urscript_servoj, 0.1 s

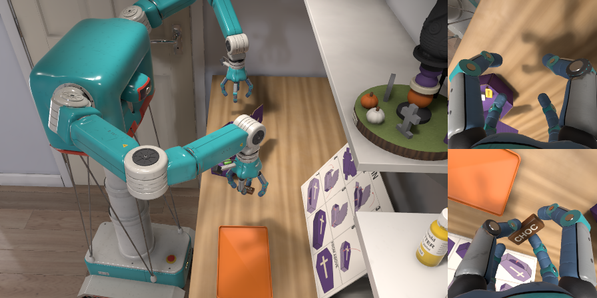R joints 77 55 -72 90 90 -86 -24, 511 -252 145, 1 0 -100, 27 96 0, 19, tips 0 -11 123, 35 0 123, 0 21 126, -45 0 123. L joints 100 67 -111 114 98 -59 -28, 420 276 119, 1 0 -100, -2 100 0, 70, tips 0 42 123, 41 0 124, 0 -42 123, -42 0 123. Torso joints 487. Base. Camera 558 -1050 998, -10 74 -66, 99 14 1
servoj([1.3468, 0.9568, -1.2559, 1.5679, 1.5641, -1.5012, -0.4219]) # right
rq_move(216) # right
set_thumb([0.000, -0.011, 0.123]) # right
set_index([0.035, 0.000, 0.123]) # right
set_middle([0.000, 0.021, 0.126]) # right
set_ring([-0.045, 0.000, 0.123]) # right
servoj([1.7399, 1.1662, -1.9362, 1.9856, 1.7027, -1.0357, -0.4927]) # left
rq_move(113) # left
set_thumb([0.000, 0.042, 0.123]) # left
set_index([0.041, 0.000, 0.124]) # left
set_middle([0.000, -0.042, 0.123]) # left
set_ring([-0.042, 0.000, 0.123]) # left
set_torso([0.487])
set_base([0.000, 0.000, 0.0000])

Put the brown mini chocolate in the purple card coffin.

servoj([1.4171, 0.8782, -1.2425, 1.6241, 1.5982, -1.5541, -0.2291]) # right
rq_move(246) # right
set_thumb([0.000, -0.009, 0.123]) # right
set_index([0.034, 0.000, 0.123]) # right
set_middle([0.000, 0.018, 0.124]) # right
servoj([1.7425, 1.1680, -1.9349, 1.9867, 1.7050, -1.0380, -0.4937]) # left
set_torso([0.486])
set_base([0.000, 0.000, 0.0004])
